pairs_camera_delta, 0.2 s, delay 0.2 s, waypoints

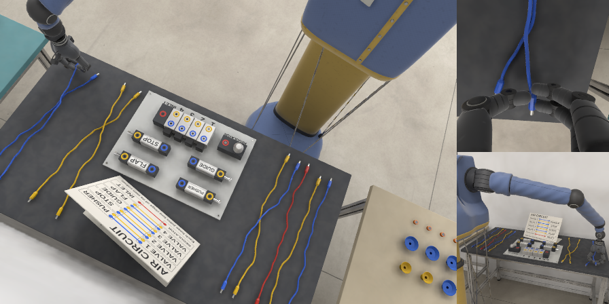R -653 -366 1348, -10 31 95, -91 -41 4, 2, tips 0 -14 157, 15 6 161, -15 14 160. Base. Camera 1251, 10 -32 -94

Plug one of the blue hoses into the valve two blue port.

position x=+19 y=-24 z=-21 rotation rx=+0.0 ry=-0.2 rz=-1.1 grip=-2 thumb thumb_x=+0 thumb_y=+15 thumb_z=-9 index index_x=+0 index_y=-15 index_z=-9 middle middle_x=+0 middle_y=-15 middle_z=-8 | base forward=+0 left=+0 turn_left=+0.0
